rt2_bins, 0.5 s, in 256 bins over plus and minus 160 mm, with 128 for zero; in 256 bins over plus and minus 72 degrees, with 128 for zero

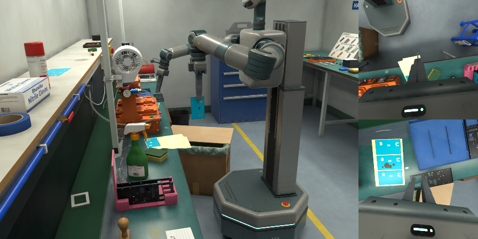R 590 -494 73, 27 -9 -96, -34 -94 -1, 20. L 444 337 238, 0 1 -100, 1 100 1, 0. Base. Camera 692 1727 632, -10 -94 -33, -99 12 -3

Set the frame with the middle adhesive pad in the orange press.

0 124 133 125 126 126 41 214 128 128 128 128 128 128 253 128 128 128
